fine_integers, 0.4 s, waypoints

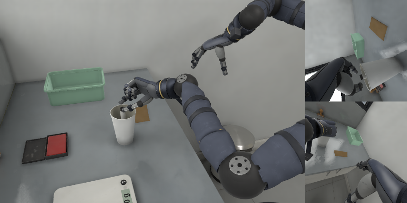R 504 12 1082, 0 0 -100, 100 0 0, 96, tips 15 -12 123, 21 106 124, 4 106 125, -13 107 122, -28 104 102. L 697 277 1013, 59 66 -46, -75 66 -2, 17, tips 15 -24 124, 15 -70 125, 6 -44 73, -10 -40 65, -22 -39 59. Camera 277 830 1486, 41 -72 -55, -87 -49 1
50412,1156,108225,-22210,-22209,11,9600,1492,-1201,12307,2112,10563,12425,393,10631,12533,-1256,10666,12163,-2816,10434,10224,69685,27689,101260,-8688,18961,5099,1749,1499,-2416,12429,1526,-6976,12518,621,-4355,7345,-1020,-4006,6514,-2163,-3896,5935

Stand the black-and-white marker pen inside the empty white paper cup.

50384,1149,108251,-22209,-22208,0,9600,1492,-1200,12307,2112,10562,12425,393,10631,12533,-1256,10666,12164,-2816,10434,10224,66545,24316,107260,-8691,18962,5111,1980,1503,-2233,12377,1515,-7162,12515,569,-4350,7391,-1024,-4018,6537,-2139,-3891,5937
